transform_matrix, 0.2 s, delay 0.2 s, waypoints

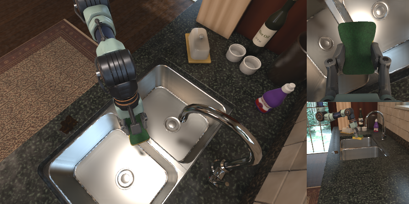R 325 -162 310, 28 -14 -95, -45 -89 0, 46. Base. Camera 468 -248 836, -28 33 -90, 74 67 2
matrix: 0.849 -0.448 0.280 0.325 -0.426 -0.894 -0.140 -0.162 0.313 -0.001 -0.950 0.310; gripper: 0.046
base: 0.000 0.000 0.000

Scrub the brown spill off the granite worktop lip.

matrix: 0.656 -0.724 0.210 0.245 -0.697 -0.689 -0.200 -0.191 0.290 -0.015 -0.957 0.301; gripper: 0.045
